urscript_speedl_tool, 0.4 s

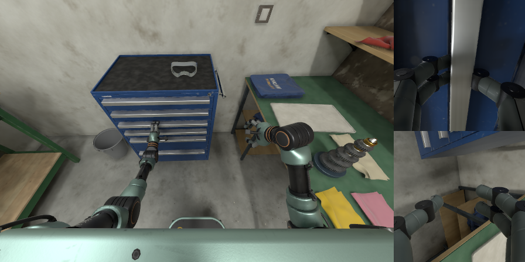R 238 483 368, -16 76 63, 7 -63 78, 40, tips 0 -29 145, 12 28 147, -12 28 147. L -261 654 568, -3 -2 100, 0 100 2, 8, tips 0 10 144, 12 -14 146, -12 -14 146. Base. Head 0 52. Camera 1385, 0 79 62, 100 0 0

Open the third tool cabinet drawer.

speedl(in_tool([0.001, 0.000, -0.001, 0.00, 0.00, 0.00]), a=5) # right
rq_move(173) # right
set_thumb([0.000, 0.000, 0.000]) # right
set_index([0.000, 0.000, 0.000]) # right
set_middle([0.000, 0.000, 0.000]) # right
speedl(in_tool([0.000, 0.000, -0.005, 0.00, 0.00, 0.00]), a=5) # left
rq_move(255) # left
set_thumb([0.000, 0.000, 0.000]) # left
set_index([0.000, 0.000, 0.000]) # left
set_middle([0.000, 0.000, 0.000]) # left
set_base([0.000, 0.000, 0.000])
set_head([0.00, 0.00])
